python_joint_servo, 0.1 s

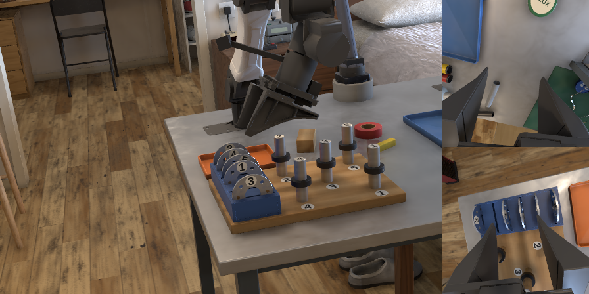R joints 2 31 71 77 120 -84, 471 -407 142, 4 -50 -87, -100 5 -8, 60. L joints 10 24 74 82 86 10, 388 220 126, -1 -7 -100, 1 100 -7, 75. Camera 1521 -678 509, -92 20 -35, 24 96 -10
right.servo_j([0.039, 0.533, 1.241, 1.341, 2.093, -1.466])
right.gripper.move(0.060)
left.servo_j([0.180, 0.426, 1.292, 1.425, 1.499, 0.171])
left.gripper.move(0.075)

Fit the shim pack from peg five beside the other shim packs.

right.servo_j([0.042, 0.502, 1.227, 1.359, 2.105, -1.464])
